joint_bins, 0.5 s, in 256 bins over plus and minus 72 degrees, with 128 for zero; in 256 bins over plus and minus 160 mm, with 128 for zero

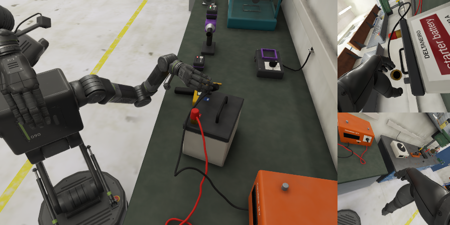R joints 150 7 -71 73 -81 113 -110, 367 27 1303, 0 0 -100, 100 0 0, 96, tips 15 -12 123, 21 106 124, 4 106 125, -13 107 122, -28 104 102. L joints -14 46 81 121 80 -58 -76, 329 620 1102, 70 68 -22, -71 63 -33, 65, tips 15 -7 124, 22 -87 125, 5 -87 124, -12 -88 122, -27 -88 110. Torso joints 200. Camera 960 50 1731, -63 38 -68, 53 85 -1

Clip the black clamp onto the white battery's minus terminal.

128 128 128 128 128 128 128 255 128 128 128 128 128 128 128 128 128 128 128 128 128 128 128 128 128 128 128 127 128 129 144 128 124 128 129 133 128 127 125 129 128 134 128 128 127 128 128
